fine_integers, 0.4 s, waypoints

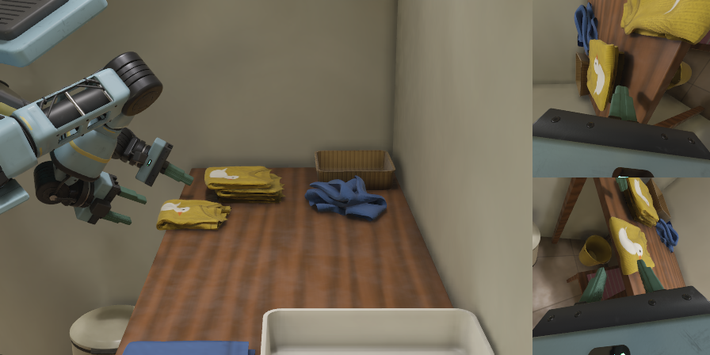R 440 7 48, 87 8 -48, 47 -39 79, 55. L 639 148 48, 75 -44 -50, -44 25 -87, 0. Base. Camera -116 -1616 649, 46 83 -30, 87 -49 -2
44000,746,4842,19163,13367,12000,5499,63889,14770,4833,-11845,20454,-11855,0,0,0,0

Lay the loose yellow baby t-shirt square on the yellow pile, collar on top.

43997,863,4272,17365,14003,11679,5499,64221,14560,4635,-11841,20459,-11855,0,-4,5,0
